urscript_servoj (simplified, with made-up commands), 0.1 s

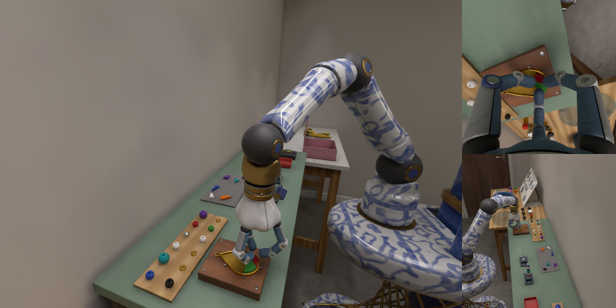R joints -19 35 32 90 -21 61 -65, 437 333 46, 0 0 -100, -52 85 0, 15, tips 0 -15 132, 14 8 133, -14 8 132. Torso joints 504. Base. Camera 397 710 405, 24 -92 -32, -97 -25 1
servoj([-0.3327, 0.6100, 0.5637, 1.5650, -0.3609, 1.0677, -1.1301])
rq_move(228)
set_thumb([0.000, -0.015, 0.132])
set_index([0.014, 0.008, 0.133])
set_middle([-0.014, 0.008, 0.132])
set_torso([0.504])
set_base([0.000, 0.000, 0.0000])

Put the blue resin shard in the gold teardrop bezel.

servoj([-0.3303, 0.5978, 0.5695, 1.5477, -0.3522, 1.0969, -1.1371])
rq_move(218)
set_thumb([0.000, -0.018, 0.132])
set_index([0.017, 0.009, 0.133])
set_middle([-0.015, 0.009, 0.132])
